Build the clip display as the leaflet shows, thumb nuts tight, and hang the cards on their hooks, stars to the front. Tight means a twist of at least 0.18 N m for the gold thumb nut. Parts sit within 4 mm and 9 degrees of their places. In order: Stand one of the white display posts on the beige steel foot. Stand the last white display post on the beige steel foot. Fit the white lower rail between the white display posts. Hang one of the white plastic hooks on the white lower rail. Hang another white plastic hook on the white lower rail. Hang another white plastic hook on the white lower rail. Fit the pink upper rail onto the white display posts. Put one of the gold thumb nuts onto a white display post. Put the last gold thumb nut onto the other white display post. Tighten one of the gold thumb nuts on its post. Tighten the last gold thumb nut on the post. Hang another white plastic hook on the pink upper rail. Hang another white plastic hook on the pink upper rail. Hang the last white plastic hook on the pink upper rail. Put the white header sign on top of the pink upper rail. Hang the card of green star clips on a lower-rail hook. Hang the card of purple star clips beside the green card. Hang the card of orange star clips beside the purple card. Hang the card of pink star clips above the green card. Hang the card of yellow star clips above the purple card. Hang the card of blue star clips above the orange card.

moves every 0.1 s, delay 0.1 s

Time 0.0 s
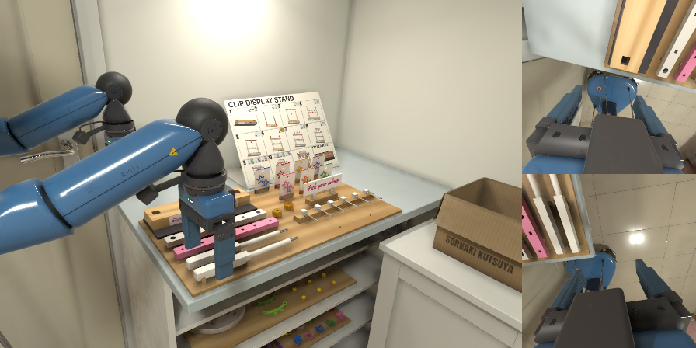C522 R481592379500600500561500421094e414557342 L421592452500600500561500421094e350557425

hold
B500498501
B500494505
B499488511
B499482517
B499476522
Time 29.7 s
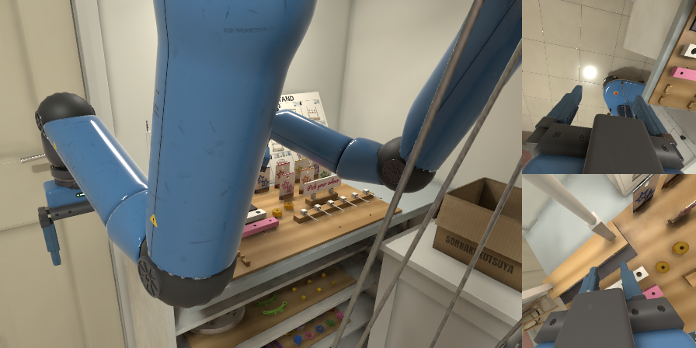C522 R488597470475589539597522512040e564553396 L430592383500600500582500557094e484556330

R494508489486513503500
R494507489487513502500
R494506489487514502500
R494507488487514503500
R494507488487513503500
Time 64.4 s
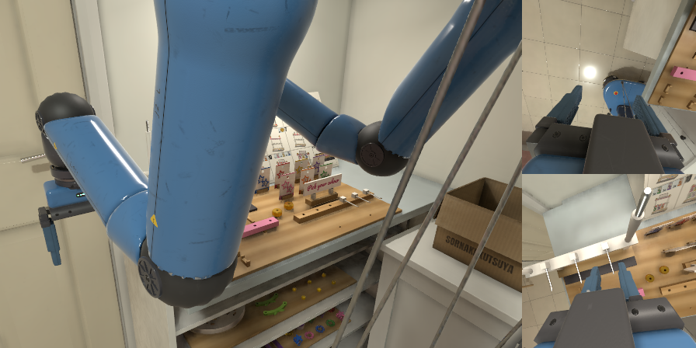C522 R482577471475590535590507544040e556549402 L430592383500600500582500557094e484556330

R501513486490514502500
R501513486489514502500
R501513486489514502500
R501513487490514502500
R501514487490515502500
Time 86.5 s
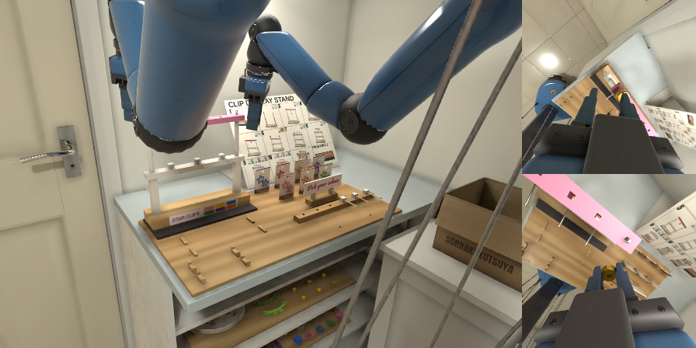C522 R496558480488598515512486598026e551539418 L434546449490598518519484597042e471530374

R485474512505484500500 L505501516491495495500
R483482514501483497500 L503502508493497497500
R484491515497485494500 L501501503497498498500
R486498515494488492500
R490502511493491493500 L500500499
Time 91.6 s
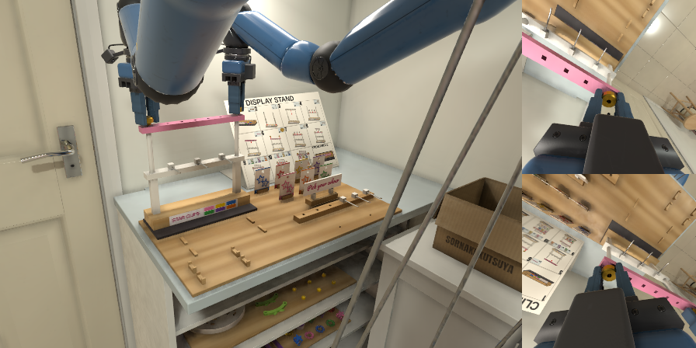C522 R486553489499600500467500406026e538517433 L437553455500600500439500421025e468515385

R500502499500520500500 L500500500500520500500
hold
L500500501
hold
hold
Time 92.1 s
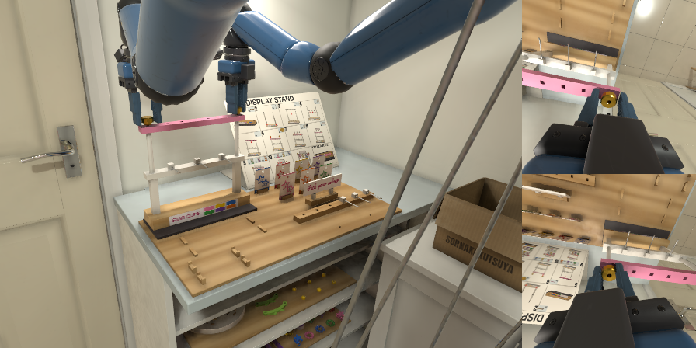C522 R486553489499600500442500418026e538518432 L437553455500600500420500440036e468516385

hold
hold
R500499500500488500500 L500499499500487500500
R501499500500465500500 L500499499500465500500
R501499499500450500500 L500500499500451500500
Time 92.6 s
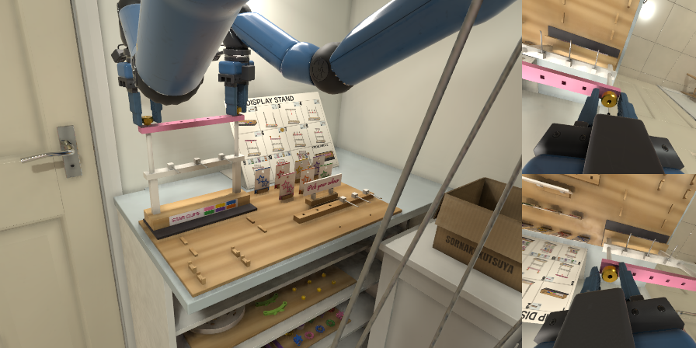C522 R486553489499600500455499411036e538518432 L437553455500600500430500429036e468516385

R500499499500446500500 L500500500500446500500
R500499500501445500500 L500500500500445500500
R500500500501445500500 L500499500500445500500
R500500500500445500500 L500499500500445500500
R500499500500445500500 L501500500500445500500
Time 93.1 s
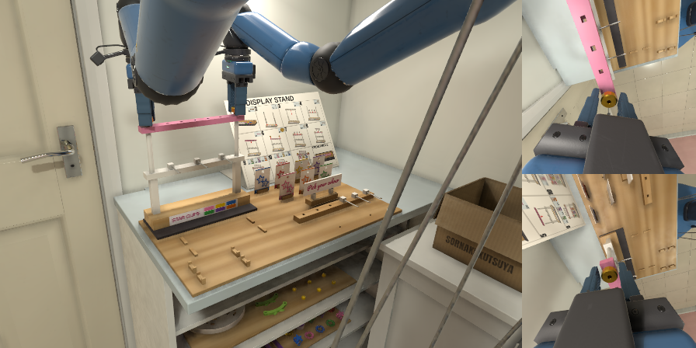C522 R486553489499600500553500415036e538518432 L437553455500600500525500403036e468516385

R500499500501445500500 L501500499500445500500
R500500499501445500500 L500500499500445500500
R500500499500445500500 L500499500500445500500
R500499500500445500500 L500499500500445500500
R501499500500445500500 L500500500500445500500
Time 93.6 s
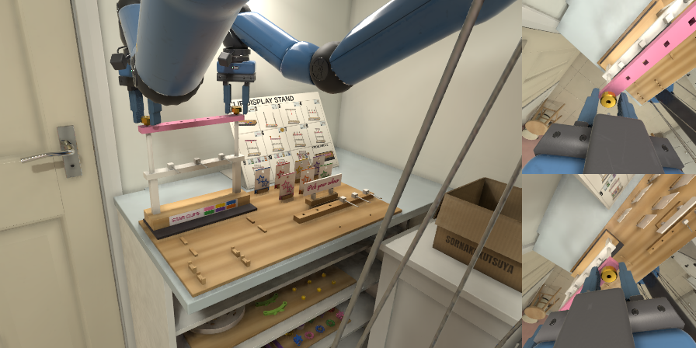C522 R486553489499600500600501504036e538518432 L437553455500600500596500473036e468516385

R501500500500446500500 L500500500500446500500
R500500500500445500500 L501500499500446500500
R500499500501445500500 L501499499500445500500
R500499499501445501500 L500500500500444500500
R500500499500445500500 L500500500500445500500
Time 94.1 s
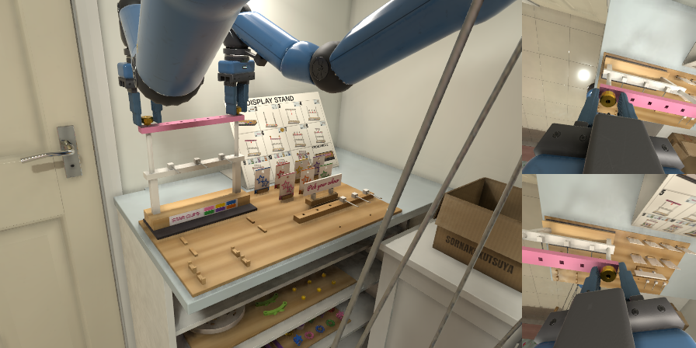C522 R486553489499600500547500588036e538517433 L437553455500600500572500569036e469516385

R500500500500445500500 L500499499500445500500
R500500500501445500500 L500499500500445500500
R501500500501445500500 L500500500500445500500
R500499499501445500500 L500500500501445500500
R500499499500445500500 L500499499501445500500
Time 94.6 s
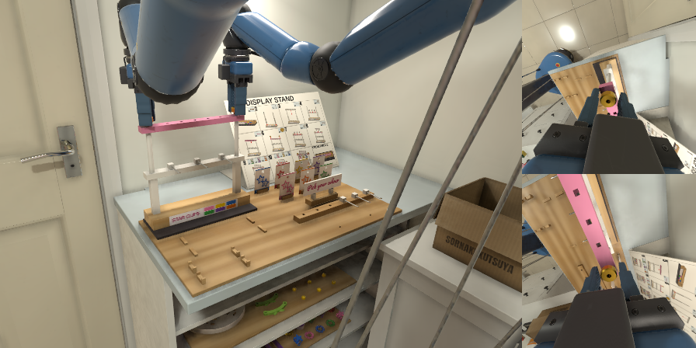C522 R486553489499600500447500585036e538517432 L437553455500600500476500597036e468515385

R500500499500446500500 L500499499500446500500
R500500500501446500500 L501500500500446500500
R500500500501445501500 L501500500500445500500
R500499500500445500500 L500500500500445500500
R501499500500445500500 L500499500500445500500
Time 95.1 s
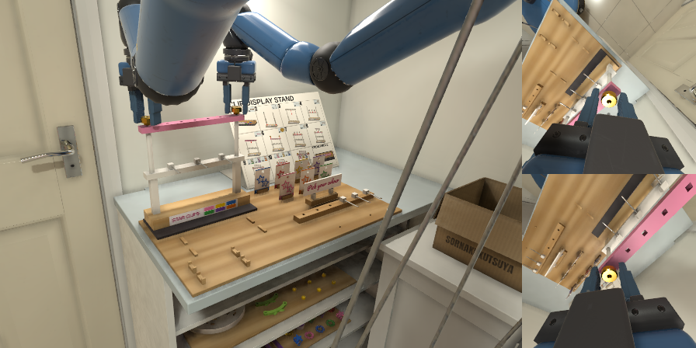C522 R486553489499600500400499498036e538518432 L437553455500600500404500529036e468516385

R500499500500457500500 L500499500500458500500
R500500500501479500500 L500500499500479500500
L500500499
hold
R501499499500501500491 L501499500500501500491
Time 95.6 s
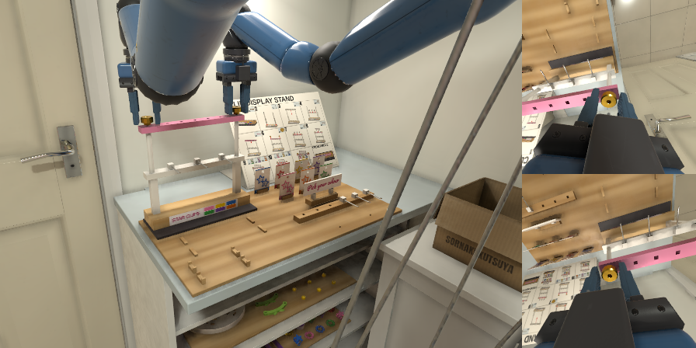C522 R486553489499600500413499450036e538517432 L437553455500600500402500479036e468516385

hold
R500500500
L500500500500500500491
R500500500500500500491
hold
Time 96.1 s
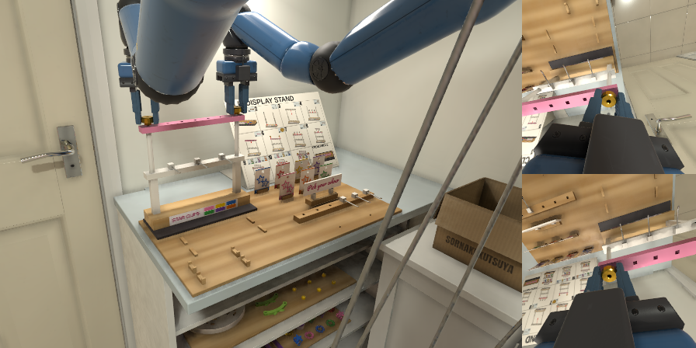C522 R486553489499600500413500451027e538517432 L437553455500600500402500480027e468515385

L500500499500500500491
hold
hold
hold
R500500499499523500500 L500500500500523500500
R500500499499546500500 L500500500500546500500
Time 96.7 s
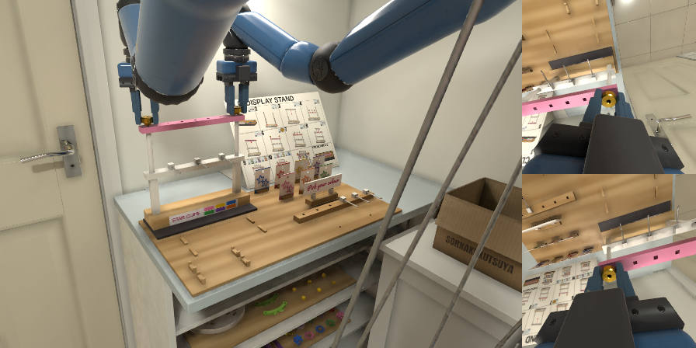C522 R486553489499600500411499455027e538517432 L437553455500600500401500484027e468516385

R500500500500554500500 L500500500500554500500
R500500500500555500500 L500500500500555500500
R500500500500555500500 L500500500500555500500
R500500500500555500500 L500500500501555500500
R500500500499555500500 L500500500501555500500
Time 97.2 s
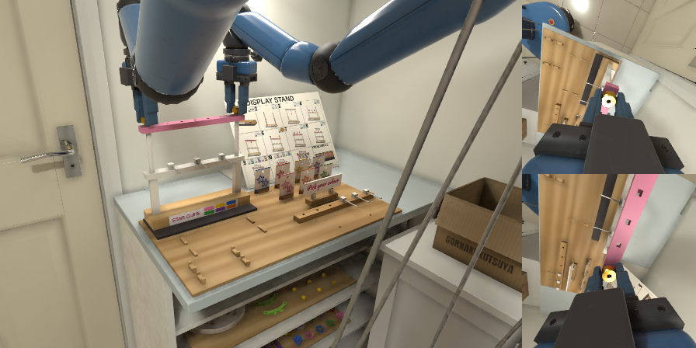C522 R486553489499600500415499553027e538517432 L437553455500600500435500576027e468515385

R500500500499555500500 L500500500500555500500
R500500500500555500500 L500500500500555500500
R500500500500555500500 L500500500500555500500
R500500500500555500500 L500500500500555500500
R500500500500555500500 L501500500500555500500
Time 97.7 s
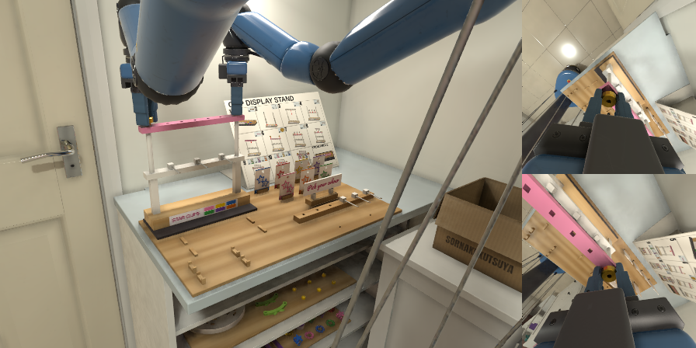C522 R486553489499600500503500600027e538517432 L437553455500600500533500594027e468516385

R500500500499555500500 L501500500500555500500
R500500500499555500500 L500500500500555500500
R501500500500555500500 L500500500500555500500
R501500500500555500500 L500500500500555499500
R500500500499555500500 L500500500500555499500
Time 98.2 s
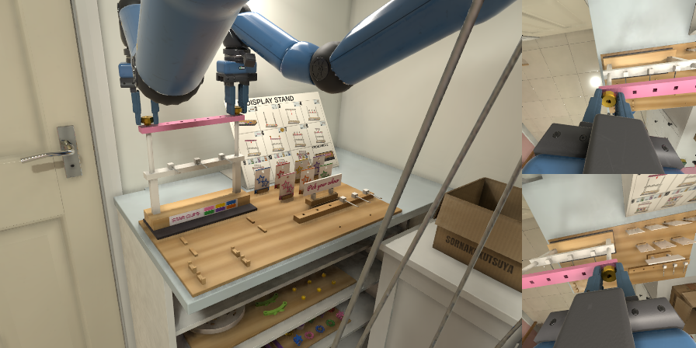C522 R486553489499600500588501548027e538517432 L437553455500600500598500519027e468516385

R500500500499555500500 L501500500501555500500
R500500500500555500500 L501500500500555500500
R500500499500555500500 L501500500500556500500
R500500499500555500500 L500500500500555500500
R500500500500555500500 L500500500500555500500
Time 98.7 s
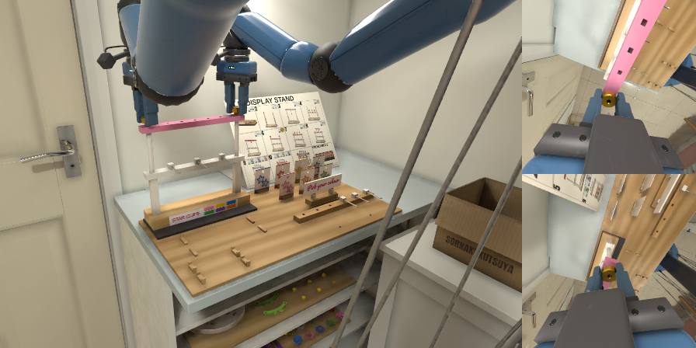C522 R486553489499600500586500448027e538517432 L437553455500600500565500424027e468516385

R500500500500555501500 L500500500500555500500
R500500500500555501500 L500500500500555500500
R500500500499555500500 L500500500500555500500
R500500500499556500500 L500500500500555500500
R501500500500555500500 L500500500500555500500
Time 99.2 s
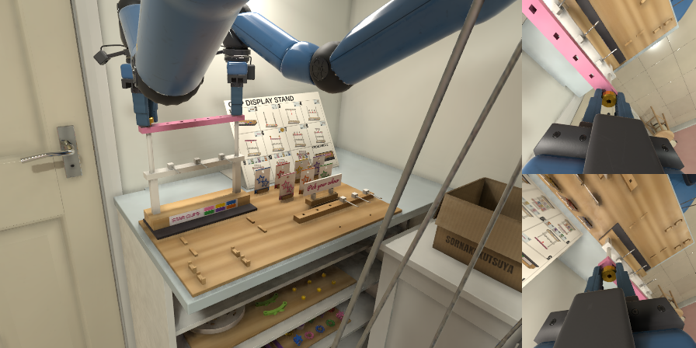C522 R486553489499600500498500400027e538517432 L437553455500600500468500405027e468516385

R501500500500551500510 L500500500500551500510
R500500500499532500500 L500500500500532500509
R500500500500511500500 L501500500500512500500
R500500500500502500500
hold
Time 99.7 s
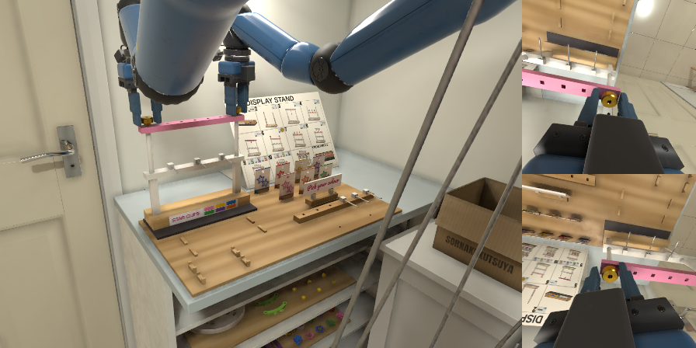C522 R486553489499600500442499418037e538518432 L437553455500600500420500441036e468516385

hold
R500499499500496500500 L500500499500496500500
R500499499500476500500 L500500499500476500500
R500500500501456500500 L500499499500456500500
R501500500501447500500 L500499500500447500500
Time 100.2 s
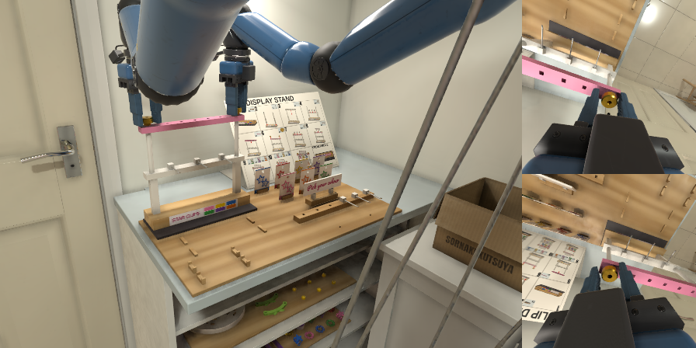C522 R486553489499600500464499407037e538517432 L437553455500600500437500423036e468516385

R501500499500445500500 L500500500500445500500
R500499499500445500500 L500500500500445500500
R500499500501445500500 L500500500500445500500
R500499500501445500500 L500499500500445500500
R500500500500445500500 L500499499500445500500
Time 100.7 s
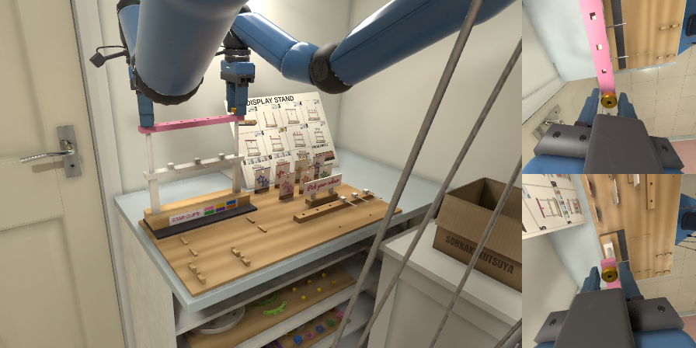C522 R486553489499600500562501421037e538518432 L437553455500600500534500406036e468516385

R500500500500445500500 L500499499500445500500
R500500500500446500500 L501500500500446500500
R500500499500445500500 L501500500500445500500
R500499499500445500500 L500500500500445500500
R501499500501445500500 L500499499500445500500
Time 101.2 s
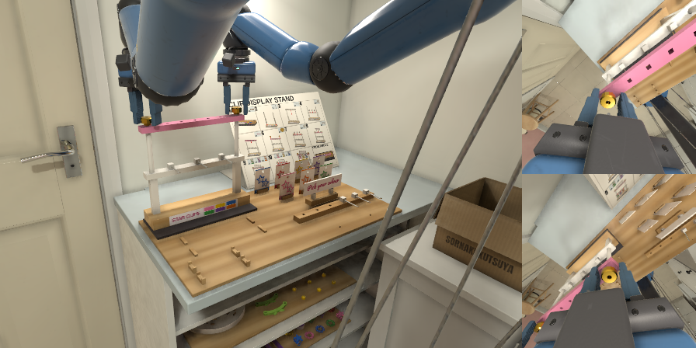C522 R486554489499600500599501514037e538517432 L437553455500600500598500483036e468516385

R500499500501445501500 L500499499500445500500
R500500499500445500500 L500500500500445500500
R501500500500445500500 L500500500500445500500
R500500500501445500500 L501499500500445500500
R500499500501445500500 L501500500500445500500
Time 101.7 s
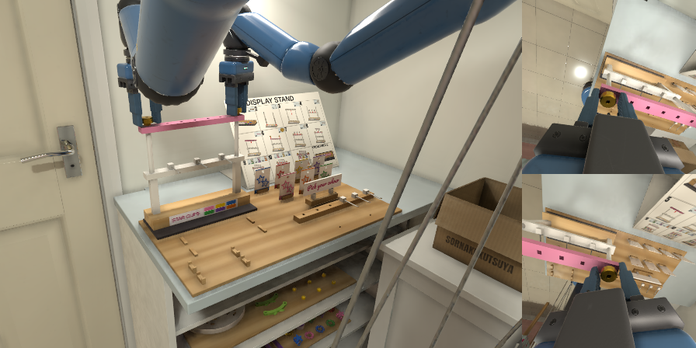C522 R486553489499600500538501593037e538517432 L437553455500600500564500576036e468516385

R500499499500445500500 L500500500500445500500
R500499500500445500500 L500499499500445500500
R500500500501445500500 L500499499500445500500
R500500500501445500500 L500500500501445500500
R501500499500445500500 L500500500501445500500
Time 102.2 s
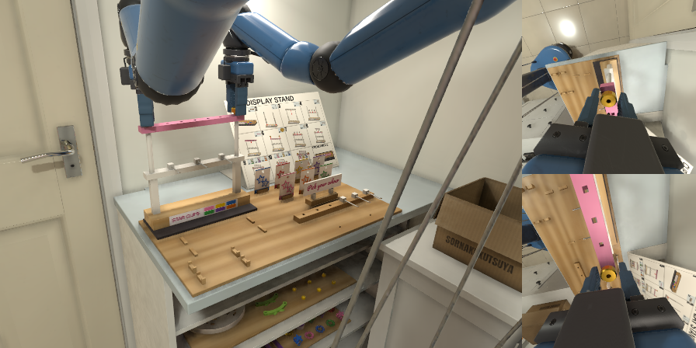C522 R486553489499600500439500579037e538517433 L437553455500600500466500594036e468516385

R501499499500445500500 L500500499500445500500
R500499500501445501500 L500499499500445500500
R500500500501445501500 L500499500500445500500
R500500500500446500500 L501500500500446500500
R500500500500449500500 L501500500500449500500
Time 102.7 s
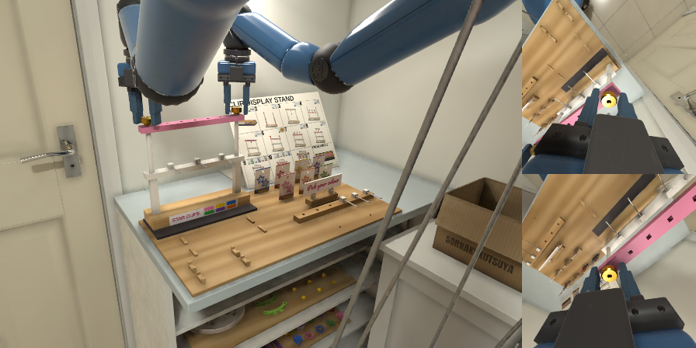C522 R486553489499600500401499487037e538518432 L437553455500600500402500518036e468516385

R500499499501468500500 L500500500500468500500
hold
R500499500500499500500
R500500500500500500491 L500499499500500500491
hold
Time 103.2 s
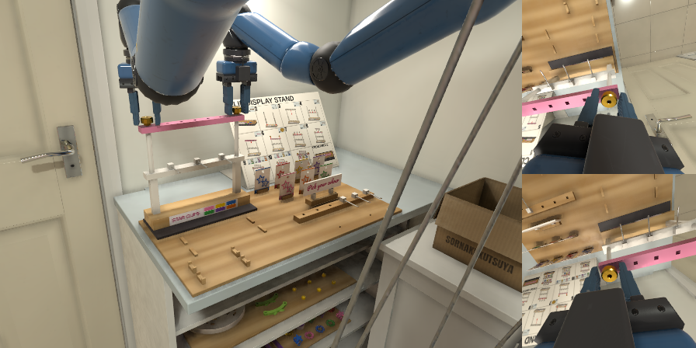C522 R486553489499600500413499451037e538518432 L437553455500600500402500480036e468516385

hold
hold
R501499500500500500491 L501500500500500500491
hold
R500499500500500500491 L500500500500500500491
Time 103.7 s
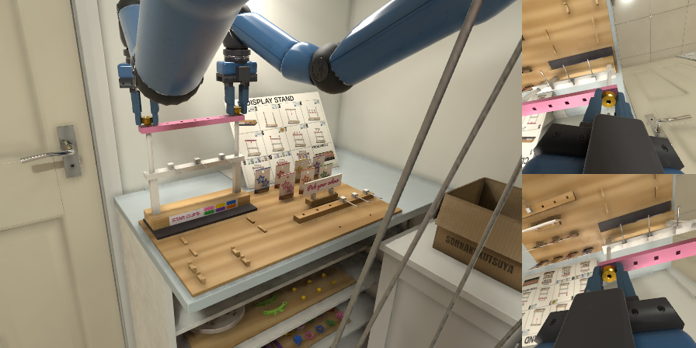C522 R486553489499600500413499451027e538518432 L437553455500600500402500480026e468516385

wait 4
R501499499
hold
hold
hold
R500499500499523500500 L501500499500523500500
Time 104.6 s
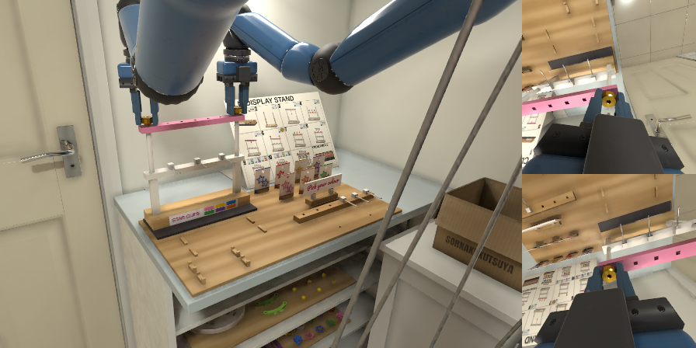C522 R486553489499600500413499451027e538518432 L437553455500600500402500480026e468515385

R500499500499547500500 L501500499500547500500
R500499500499554500500 L500500500500555500500
R500499499500554500500 L500500500500555500500
R500499499500555500500 L500500500500555500500
R500499499499555500500 L500500499500554500500
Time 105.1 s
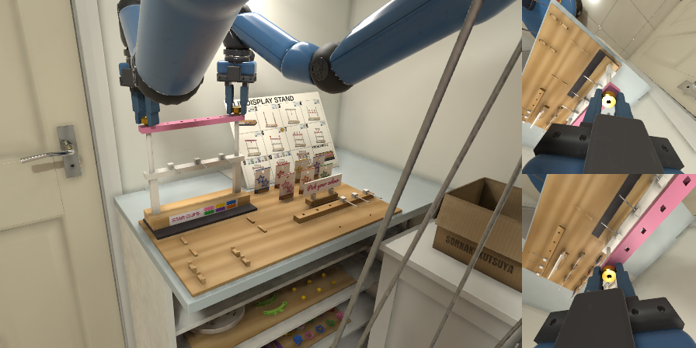C522 R486553489499600500403499524027e538518432 L437553455500600500415500553026e468516385

R500499500499555500500 L500500500500555500500
R500499500500555500500 L500500500500555500500
R501499500500555500500 L501500500500555500500
R501499500499555500500 L501500499500555500500
R500499500499556500500 L500500500500555499500
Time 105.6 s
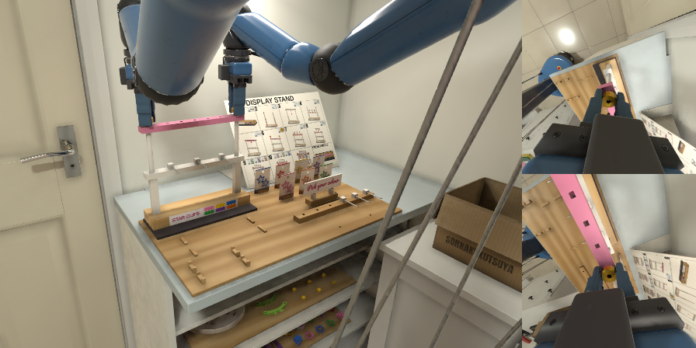C522 R486553489499600500472500596027e538518432 L437553455500600500503500600026e468516385

R500499499499555500500 L500500500500555499500
R500499499499555500500 L500500500500555500500
R500499499499555500500 L501500499501555500500
R500499499499555500500 L501500499501555500500
R500499499499555500500 L500500500500555500500
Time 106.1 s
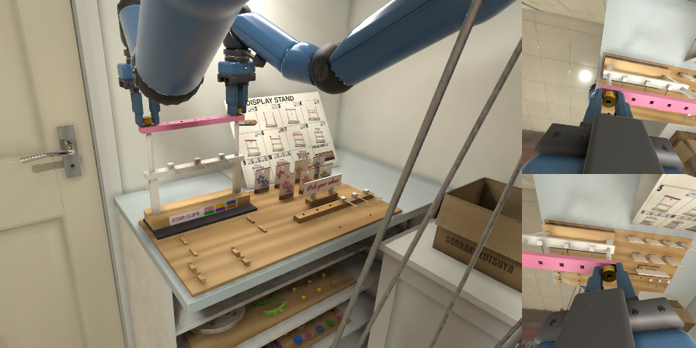C522 R486554489499600500569501573027e538518432 L437553455500600500588500548026e468516385

R500499500500555500500 L500500500500555500500
R500499500500555500500 L500500500500555500500
R500499500500555500500 L500500500500555500500
R500499500500555501500 L500500500500555500500
R500499500500555501500 L500500499500555500500
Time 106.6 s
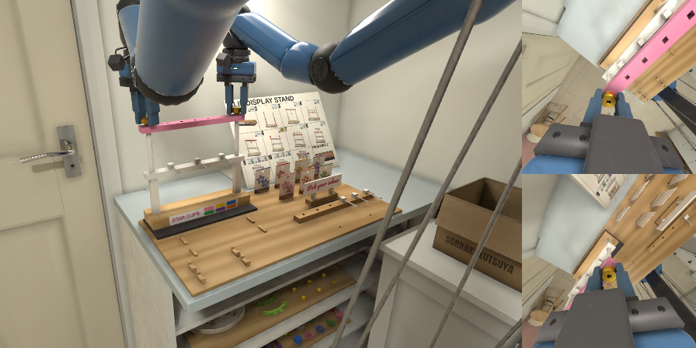C522 R486554489500600500597500477027e538517432 L437553455500600500586500449026e468516385

R500499500500555500500 L500500499500555500500
R500499500500555500500 L500500500500556500500
R500499500500555500500 L501500500501555500500
R501499500500555500500 L501500500501555500500
R501499499500555500500 L501500500500555500500
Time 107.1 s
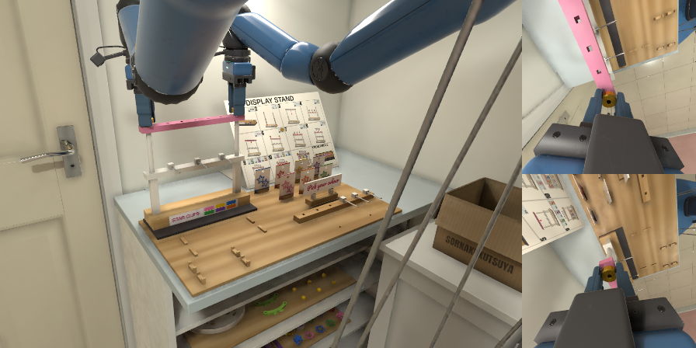C522 R486554489499600500529500404027e538517432 L437553455500600500498500400026e468516385

R500499499500556500500 L500500500500555500500
R500499500499551500510 L500500500501551500510
R500499500500532500500 L500500499501532500500
L500500499500511500500
L500500500500502500500
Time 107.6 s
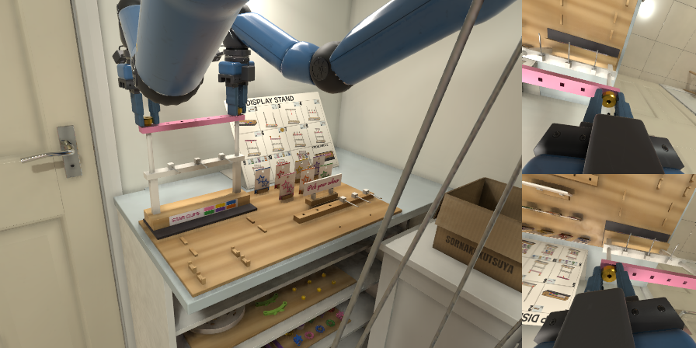C522 R486554489499600500443499418027e538518432 L437553455500600500421500439026e468516385

hold
hold
R500500500500496500500 L501499500500496500500
R500500500500477500500 L501499499500476500500
R501500499500456500500 L500500499500456500500
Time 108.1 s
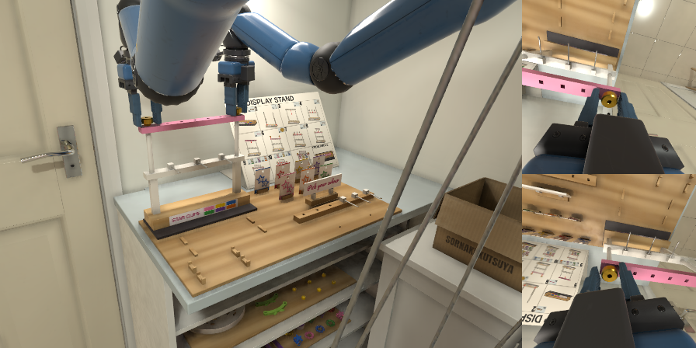C522 R486553489499600500444500417037e538518432 L437553455500600500421500439036e468516385

R501499499500447501500 L500500499500447500500
R500499500500446501500 L500499500500445500500
R500500500501445500500 L500499500500445500500
R500500500501445500500 L500500500500445500500
R500500499500445500500 L500500500500445500500
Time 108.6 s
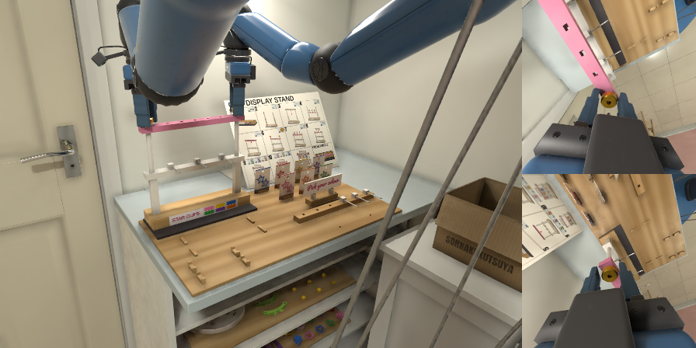C522 R486553489499600500534500406037e538518432 L437553455500600500504500400036e468516385

R500499499500445500500 L500500500500445500500
R500499500501445500500 L500499499500445500500
R500500500501445500500 L501499499500445500500
R501500499500445500500 L501500500500445500500
R501500499500445500500 L500500500500445500500
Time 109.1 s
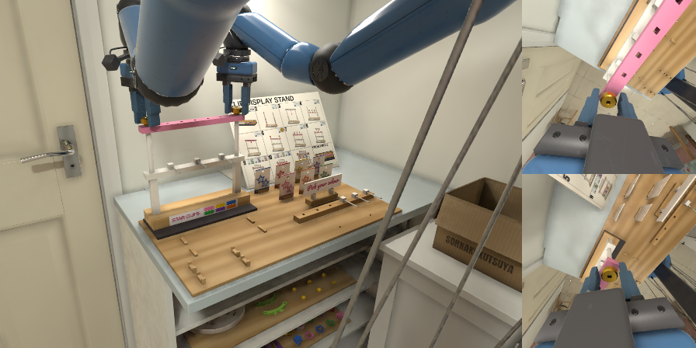C522 R486553489499600500598501482037e538518432 L437553455500600500588500453036e468516385

R500499500501445500500 L500499500500445500500
R500500500501445500500 L500499500500445499500
R500500500500445500500 L500500499500445499500
R500500500500445500500 L500500499500445500500
R500499500501445500500 L500500500500445500500
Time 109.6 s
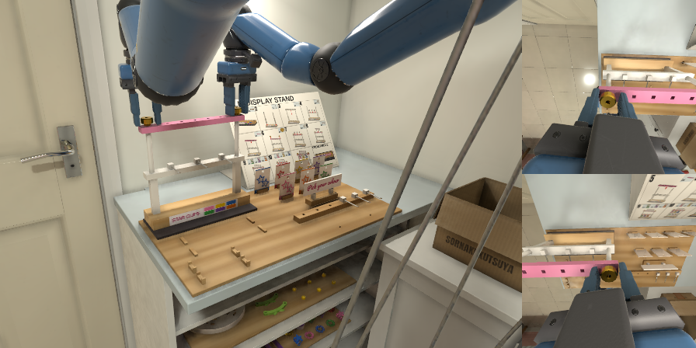C522 R486554489499600500565501576037e538518432 L437554455500600500585500553036e468516385

R501499499501445500500 L501499500500445500500
R501499499500445500500 L500499500500445500500
R500500500500445500500 L500500500500445500500
R500500500501445500500 L500500499500445500500
R500499500501445500500 L500499499500445500500
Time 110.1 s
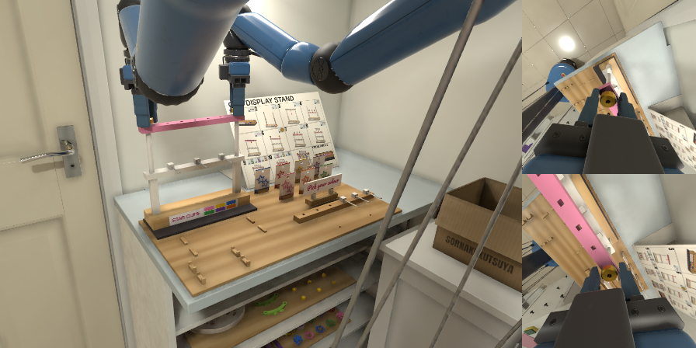C522 R486554489499600499467500594037e538517432 L437554455500600500497500600036e468516385

R500499499500445500500 L500499500500445500500
R500499500500445500500 L500499500500445500500
R500500500501445501500 L501500500500445500500
R500500500501445501500 L501500500500445500500
R501500499500445500500 L501500499500445500500
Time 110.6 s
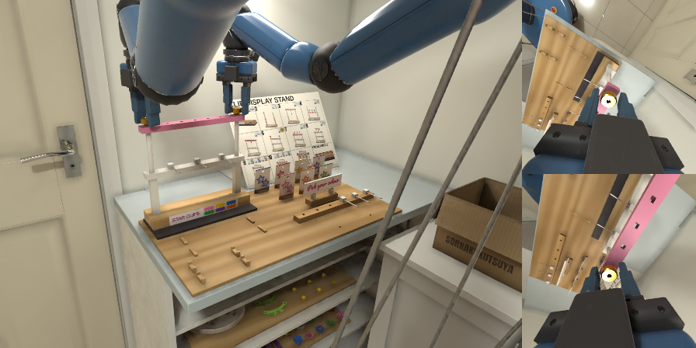C522 R486553489499600500402499519037e538518432 L437553455500600500412500548036e468516385

R500499500500449500500 L500499499500449500500
R500499500501468500500 L500500500500468500500
L500500500
R500500499500498500500
R500500499500500500491 L500499499500500500491
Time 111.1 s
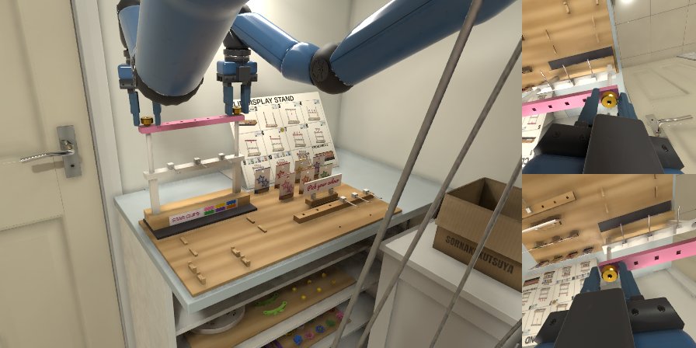C522 R486553489499600500413499451037e538518432 L437554455500600500402500480036e468516385

hold
hold
hold
L500500500500500500491
hold
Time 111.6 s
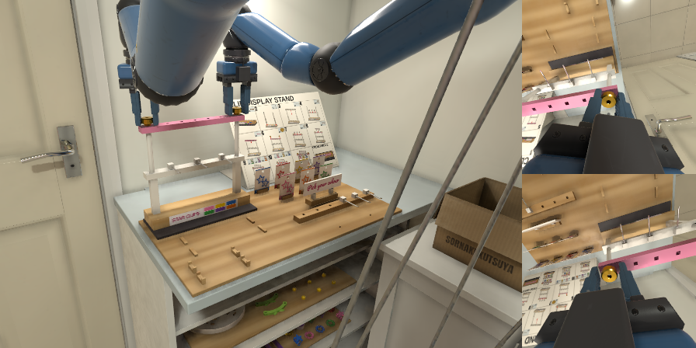C522 R486554489499600500413499451037e538518432 L437553455500600500402500480027e468516385

hold
R500500500500500500491 L501500500500500500491
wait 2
L500500500
R501499500500500500491
hold
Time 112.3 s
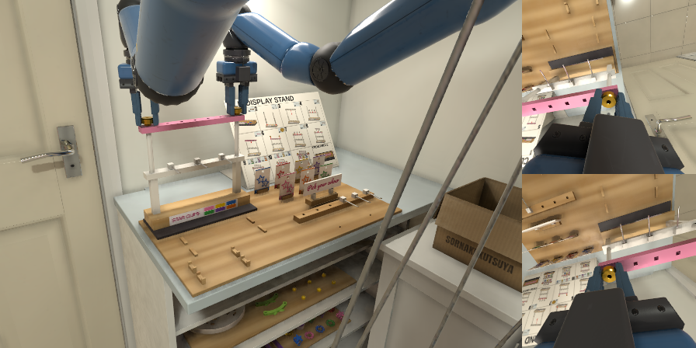C522 R486554489499600500413499451025e538518432 L437553455500600500402500480027e468516385

hold
R500500500
R500500500500504500500 L500500500500504500500
R500500500500523500500 L500500500500523500500
R500500500499544500500 L500500500501544500500
